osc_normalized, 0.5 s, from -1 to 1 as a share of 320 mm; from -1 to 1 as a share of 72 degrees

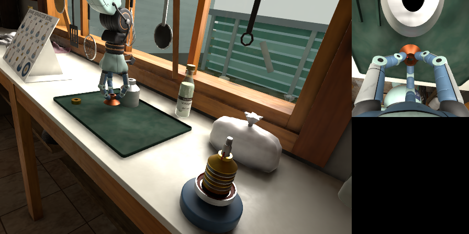R 379 322 62, -1 0 -100, 19 -98 0, 22, tips 0 -18 146, 16 9 147, -17 10 146. Base. Camera 326 -442 351, 34 84 -41, 94 -30 16

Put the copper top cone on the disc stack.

[0.017, -0.042, 0.102, 0.017, -0.026, 0.054, 0.90, 0.000, 0.000, 0.000, 0.000, 0.000, 0.000, 0.000, 0.000, 0.000, 0.000, 0.000, 0.000]
